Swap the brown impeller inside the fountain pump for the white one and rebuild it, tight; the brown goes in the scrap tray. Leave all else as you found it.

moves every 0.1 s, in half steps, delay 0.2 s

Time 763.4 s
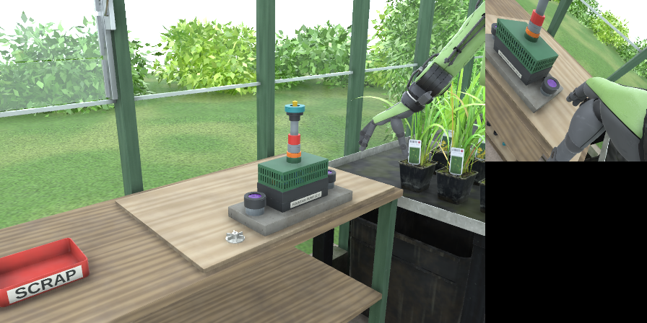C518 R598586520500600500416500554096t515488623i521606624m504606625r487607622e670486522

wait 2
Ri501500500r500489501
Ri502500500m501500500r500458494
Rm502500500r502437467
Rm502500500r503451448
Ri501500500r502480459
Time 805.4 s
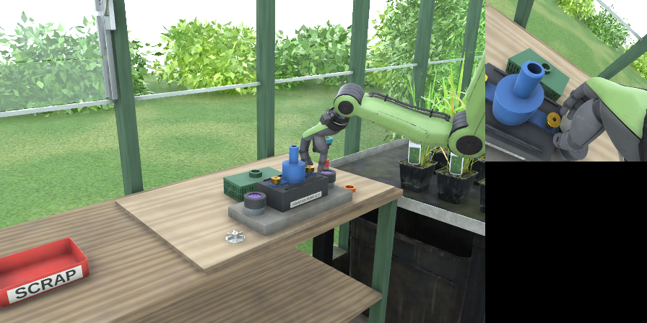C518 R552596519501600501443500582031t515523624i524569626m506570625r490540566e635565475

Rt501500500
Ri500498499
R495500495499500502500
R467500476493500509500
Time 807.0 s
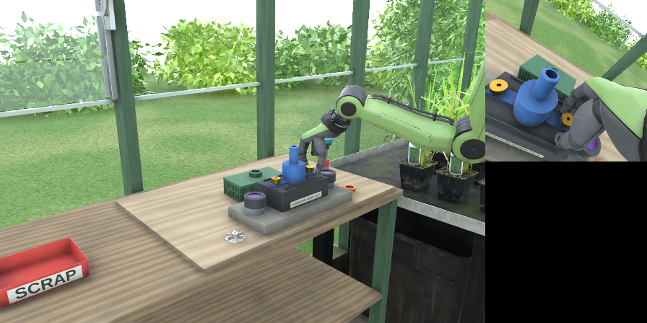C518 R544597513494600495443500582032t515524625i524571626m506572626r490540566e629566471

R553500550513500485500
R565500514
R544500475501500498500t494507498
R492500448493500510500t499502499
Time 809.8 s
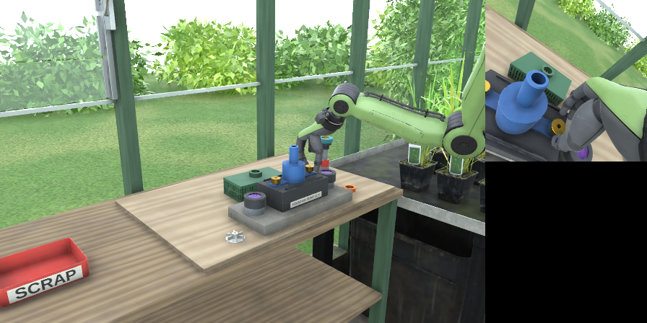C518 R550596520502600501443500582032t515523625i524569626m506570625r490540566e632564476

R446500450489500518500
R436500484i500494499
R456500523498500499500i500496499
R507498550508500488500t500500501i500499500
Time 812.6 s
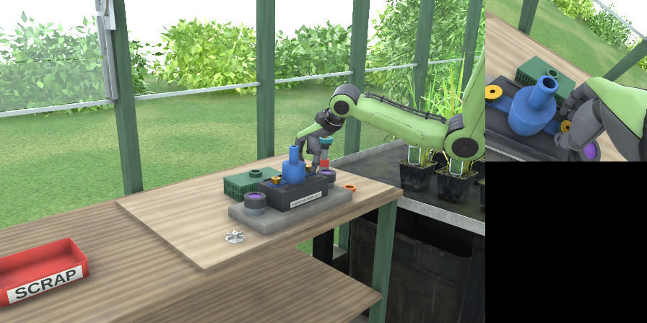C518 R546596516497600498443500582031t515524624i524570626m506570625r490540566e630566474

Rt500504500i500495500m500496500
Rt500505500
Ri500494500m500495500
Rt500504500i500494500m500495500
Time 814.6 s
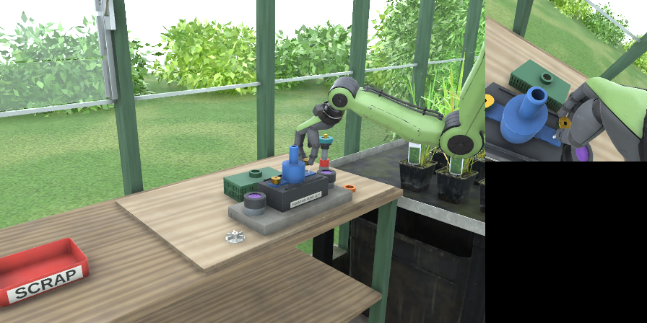C518 R542592522497600498446500584017t515530624i524562625m506563625r490542557e623564477

R424518579r500501499
R429520576
R444534561502498501500
R461546543502496501500
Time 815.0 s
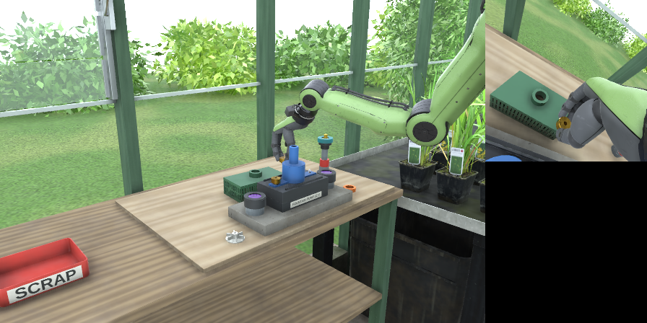C518 R526596537497600498446501584017t515531624i524562625m506563625r490543556e605556483

R481548524502496501500
R493538509502496501500
R502522501
hold
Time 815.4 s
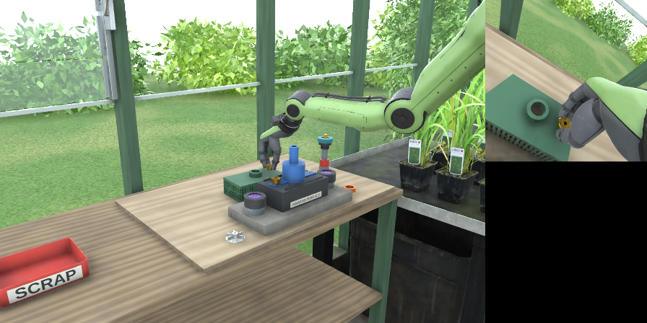C518 R520605543498600498444501583017t515531624i524562625m506563625r490543556e598552485

hold
hold
R500500500t501511497i499493498m500494498
Rt500504499i500498499m500498499
Rt500499500i500501500m500501500
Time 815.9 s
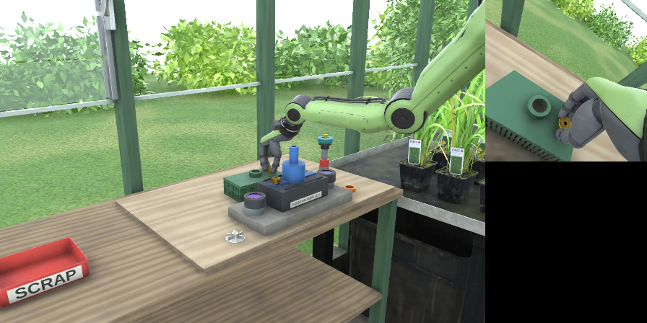C518 R520606543497600498443500582017t515530624i524562625m506563625r490543556e598552485

Rt500498500i500502500m500502500
Rt500497500i500503500m500503500
Rt500496500i500504500m500504500
Ri500506500m500504500r500498504
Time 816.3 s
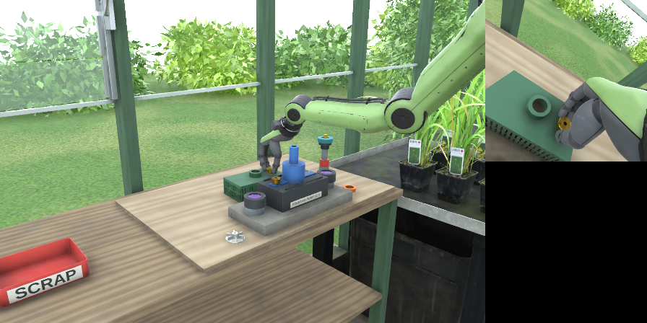C518 R520606543497600498443500582022t515527624i524564625m506565625r490543556e598552485

Rm500503500r500499505
Rr500499506
Rr500499506
Rr500499505
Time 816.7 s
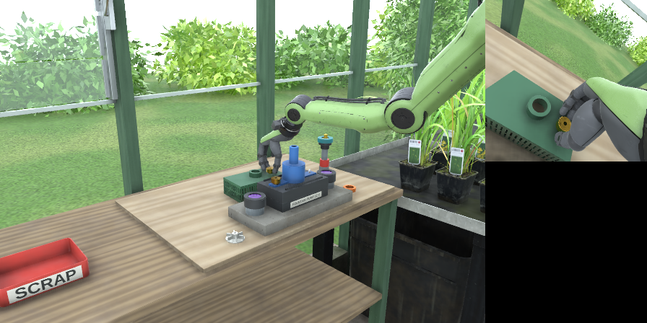C518 R520606543497600498443500582030t515525624i524570625m506569625r490542561e598552485

hold
hold
R500478500500502500500
R499454496
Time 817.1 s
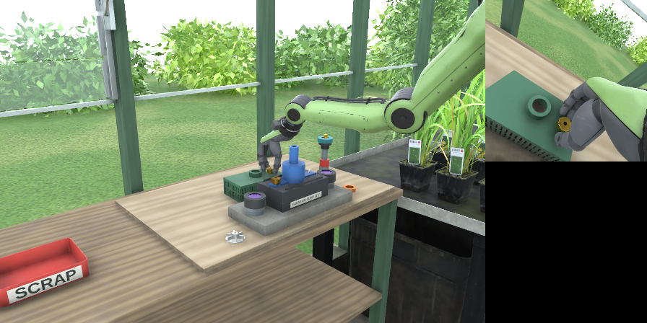C518 R520606543497600498443500582030t515524624i524570625m506569625r490541566e598552485

R499436481500500500500
R501432461501494498500
R500428442503488497500
R501426430503484497500
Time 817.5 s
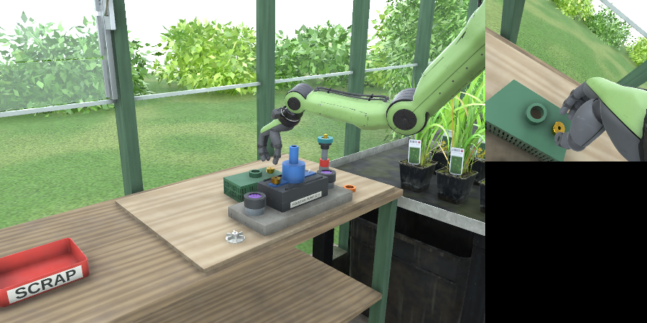C518 R520594539498600498443500582030t515524624i524570625m506569625r490541566e600553484

R501424423501480496500
R499424423501478496500
R498432418503474497500
R497446414503470497500
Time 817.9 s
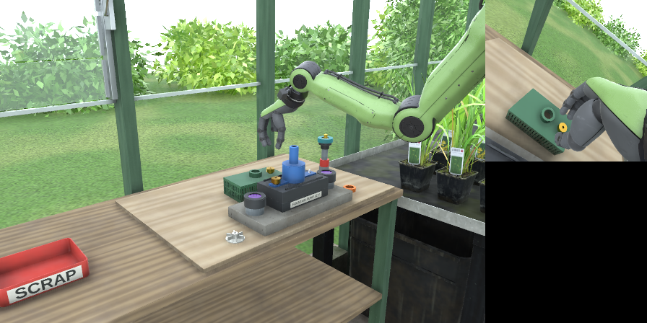C518 R521578525500600501432500574030t515524624i524570625m506569625r490541566e601556479

R499478415504468495500
R498514416504466495500
R498552425503466497500
R497574435503470497500
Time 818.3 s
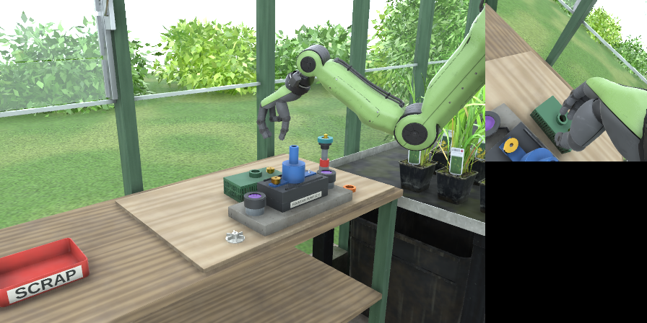C518 R521573507502600504417500556030t515524624i524570625m506569625r490541566e601560470

R500574448502476499500
R500558463502484499500
R500532479500492500500
hold
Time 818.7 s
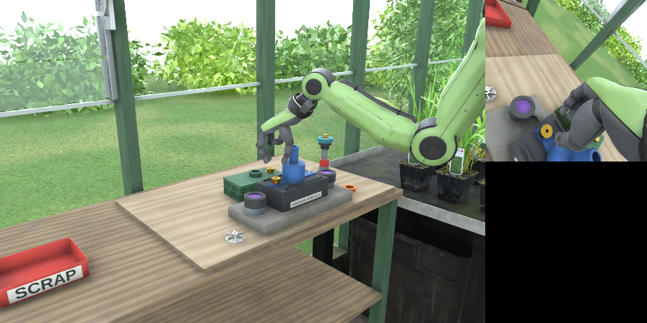C518 R521587497503600507409500540030t515524624i524570625m506569625r490541566e606565460

hold
R500500500500500500500
R500502500
R500516500
R500530500
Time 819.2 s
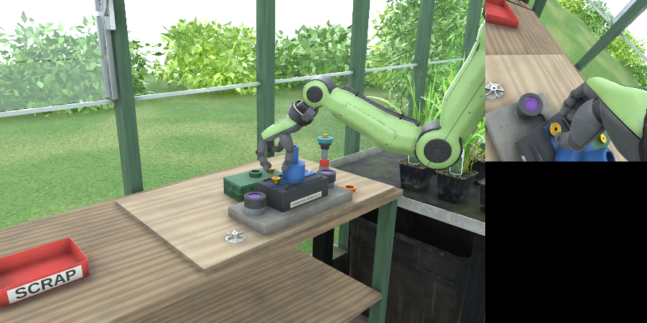C518 R521589496503600506408500539030t515524624i524570625m506569625r490541566e606566459

R502538501
R503538497
R505524476496500501500
R502508457491500504500
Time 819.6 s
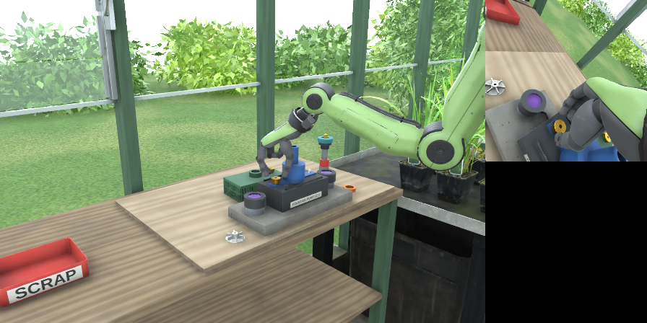C518 R521595496503600506408500539030t515524624i524570625m506569625r490541566e608567458

R480498476
R462500508
R480500550509500496500
R518500571516500494500
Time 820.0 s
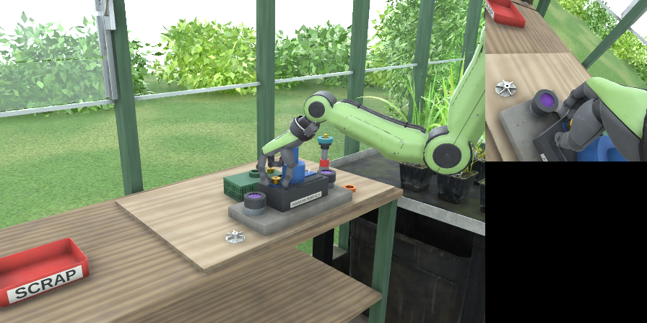C518 R519597491501600502408500539031t515524624i524570625m506570625r490541566e606566455

R548498544514500496500
R551498502t493507499
R520502452493500502500t498502500
R481498428484500506500
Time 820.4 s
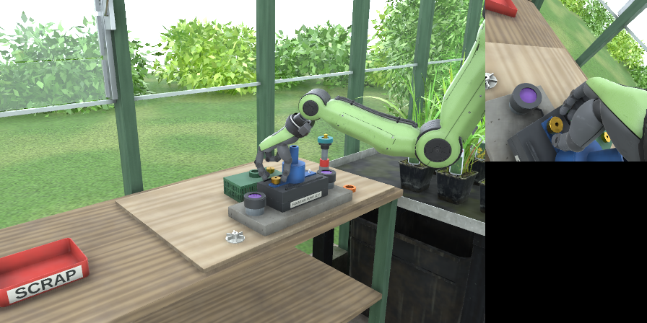C518 R523597500504599510408500539032t516523624i524570625m506570625r490541566e611567460

R454500450486500504500t501500500i500493499
R450502494496500501500
R479498546507500496500i500499500
R519500572514500494500
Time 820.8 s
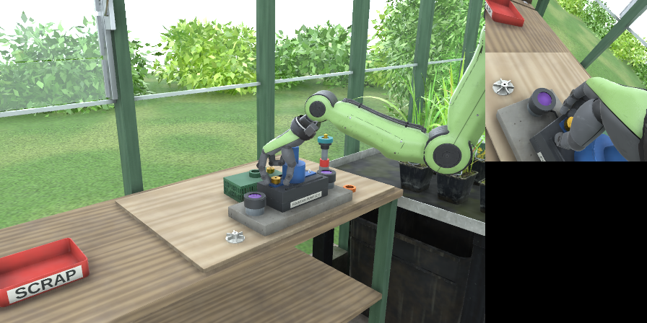C518 R519597491501600502408500540031t515524624i524570625m506571625r490541566e606566456

R546500544514500496500t498500500
R550500499506498500500t492506499
R520500450493500502500t498502500
R481498428484500506500
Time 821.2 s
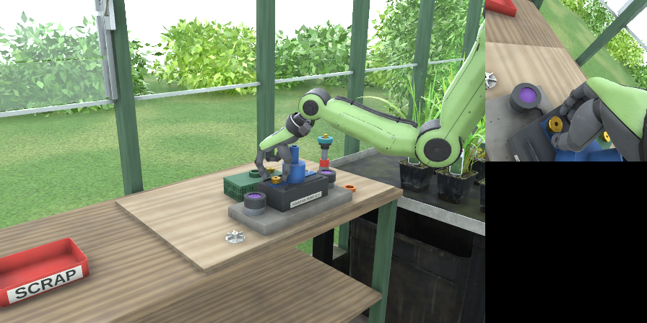C518 R523597500504599510408500539032t516523624i524570625m506570625r490541566e611567460

R453500452486500504500
R452502495
R479498544507500496500m500498500
R518500569514500494500
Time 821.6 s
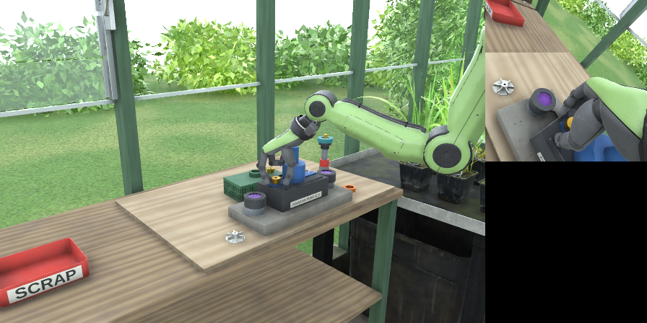C518 R519597491501600502408500539031t514524624i524570626m506570625r490541566e606566456

R546500544514500496500
R549500501506500500500t494507499
R520500452493500502500t499502500
R481498428484500506500
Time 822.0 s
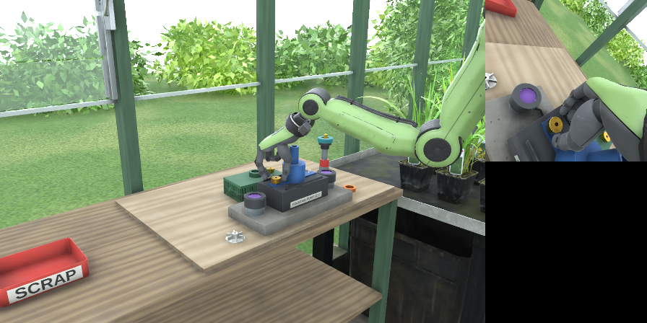C518 R523597500504599510408500539032t515523625i524570626m506570625r490541566e611567460

R456502450486500504500
R452502495496498501500
R479498546507498496500
R518500571514500494500
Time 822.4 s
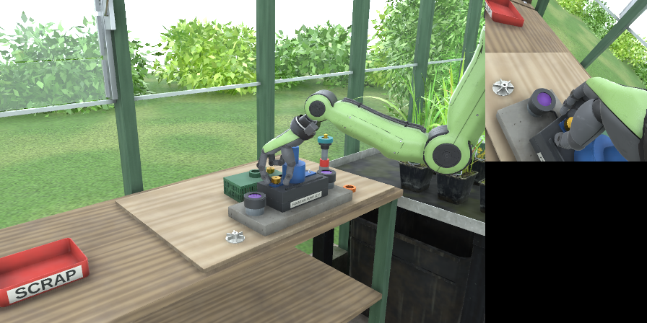C518 R519597491501600502408500540031t515524625i524570626m506570626r490541566e606566456

R546500544512500495500
R550500499t494507499
R520500450493500504500t499502499
R481498428485500508500
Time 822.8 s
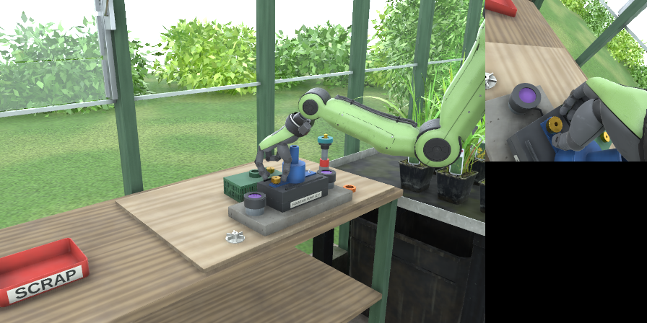C518 R523597500505599510408500539032t515523625i524570626m506570625r490541566e611567460

R456502450486500504500
R452502495
R479498546507500496500
R518500571516500494500
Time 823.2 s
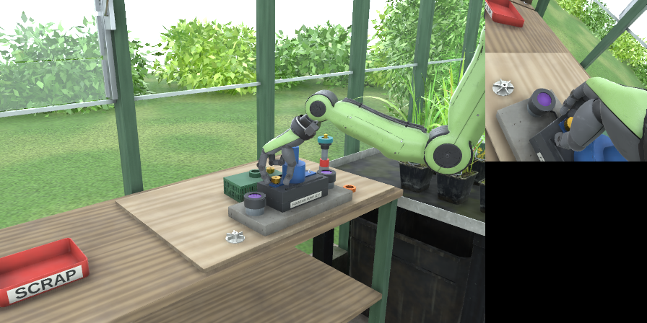C518 R519597491501600502408500540031t515524624i524570626m506571626r490541566e606566456

R546500544514500496500
R552500506t494507500
R537502487t499502500
hold
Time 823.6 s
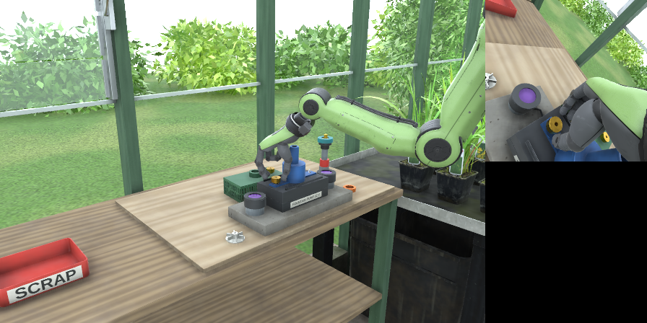C518 R523596500504599510408500539032t515523624i524570626m506570625r490541566e611567460

hold
R501500498i500495499
R498500491498498499500
R484500460491498504500i499494499
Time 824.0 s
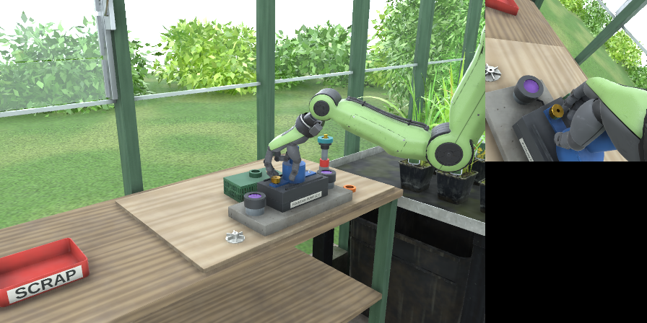C518 R526596499504599511408499540032t515524624i524573626m506570625r490541566e613567460

R467500433484500506500
R454500450486500504500i500490498
R451500490i500495499
R479498544507500496500i500501500
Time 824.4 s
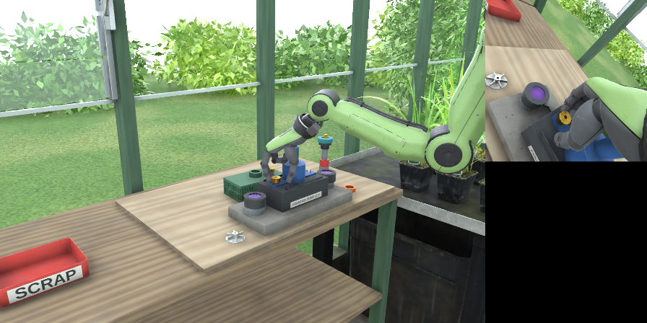C518 R522597492501600503408500540032t515524624i523569625m506573626r490541566e608567455

R518500571514500494500i500503501
R546502544514500496500
R550500499506498500500t494507499
R520500450493500502500t498502500
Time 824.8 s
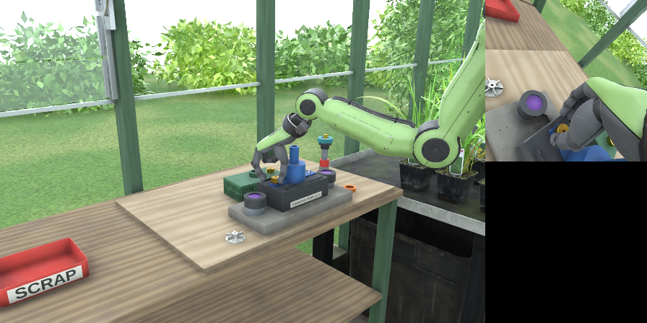C518 R520596500504600509408500540034t518520625i523569625m506570625r490541566e608566461

R481498428484500506500t500501500
R454502450486500504500
R450502494t501500500
R479498546507500498500
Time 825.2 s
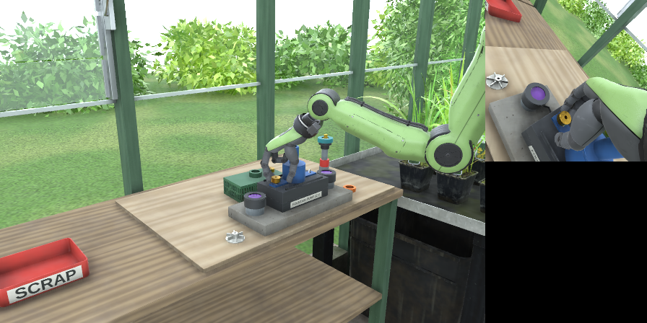C518 R522596491501600503408500540033t515524624i523571626m506574626r490541566e608567455

R519500572514500494500
R548500544512500495500
R549500501t492506499
R520502452493498502500t498502500
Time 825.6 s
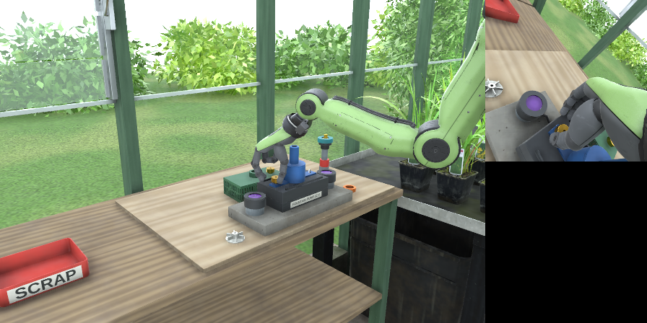C518 R521596500504600509408500540034t518520625i523570625m506570625r490541566e608566461

R481498426486498506500
R454500450486500504500i501494499
R452502495
R479498546507500496500
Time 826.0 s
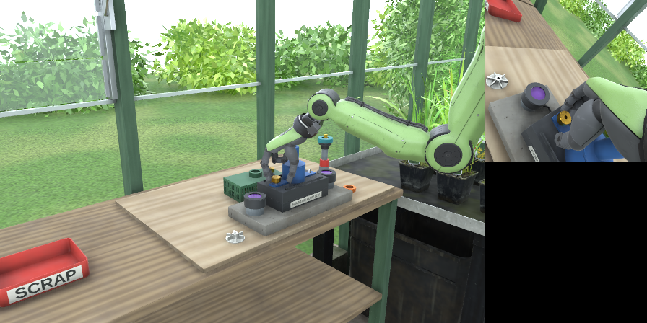C518 R522596491501600503408500539033t515524625i523571626m506574626r490541566e608567455

R518500571514500494500
R546500544514500496500
R550500499t494507499
R520500450493500502500t499502499
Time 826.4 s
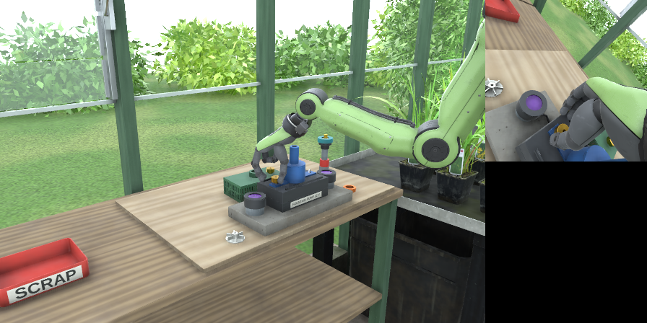C518 R520596500504600509408500540034t517520625i524569625m506570625r490541566e608566461

R481498428484500506500
R454502450486500504500
R452502495
R479498546507500496500
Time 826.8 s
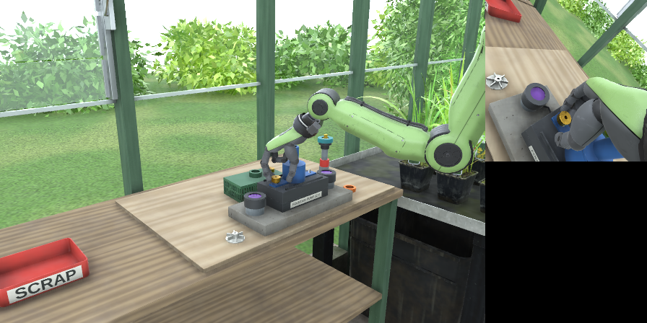C518 R522596492501600503408500540033t515524624i524571625m506574626r490541566e608567455

R518500571516500494500
R546500544514498496500
R550500499t494507499
R520502450493500502500
